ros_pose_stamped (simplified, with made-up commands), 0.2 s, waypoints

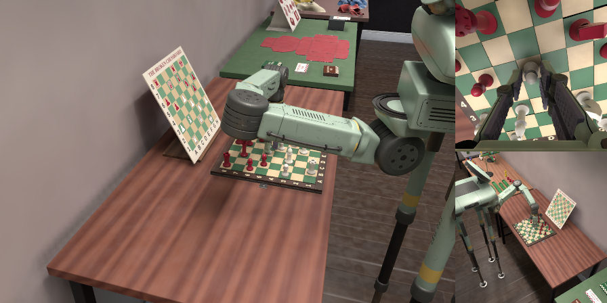R 540 -277 49, 0 0 -100, -32 -95 0, 25. Base. Camera 432 868 731, 18 -83 -53, -98 -22 1
pose: {position: {x: 0.5399, y: -0.2771, z: 0.0490}, orientation: {x: 0.986, y: -0.164, z: 0.000, w: 0.000}}
gripper: {position: 0.0254}
base: {forward: 0.0000, left: 0.0000, turn_left: 0.000}

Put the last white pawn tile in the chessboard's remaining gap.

pose: {position: {x: 0.5399, y: -0.2771, z: 0.0530}, orientation: {x: 0.987, y: -0.164, z: 0.001, w: 0.002}}
gripper: {position: 0.0306}
